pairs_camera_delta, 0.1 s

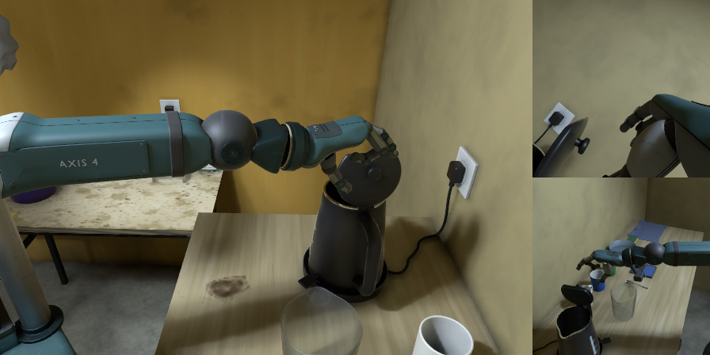R 157 -14 617, 59 53 60, 77 -60 -22, 48, tips 15 3 125, 16 89 125, 6 44 74. Camera 632, 0 -86 -52

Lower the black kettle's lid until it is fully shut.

position x=+1 y=+0 z=+4 rotation rx=+0.0 ry=-0.2 rz=-0.1 grip=-5 thumb thumb_x=+0 thumb_y=+6 thumb_z=+0 index index_x=+0 index_y=-6 index_z=+0 middle middle_x=+0 middle_y=+0 middle_z=+0
